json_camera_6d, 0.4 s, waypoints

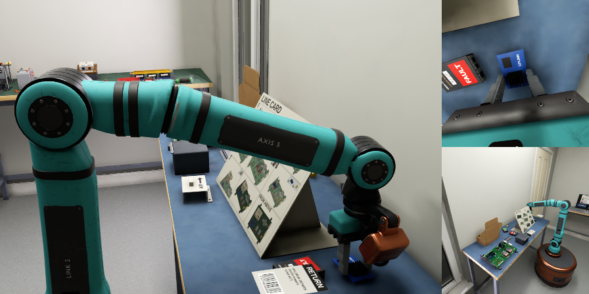R 272 238 889, 2 94 35, 96 -12 26, 45. Base. Camera 1422, -2 -94 -35
{"arm": {"position": [0.272, 0.238, 0.889], "rotation": [-0.288, -0.326, 0.901, 0.957, -0.120, 0.262], "gripper": 0.045}, "base": [0.000, 0.000, 0.000]}

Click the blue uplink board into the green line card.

{"arm": {"position": [0.272, 0.238, 0.889], "rotation": [-0.288, -0.325, 0.901, 0.957, -0.120, 0.262], "gripper": 0.000}, "base": [0.000, 0.000, 0.000]}
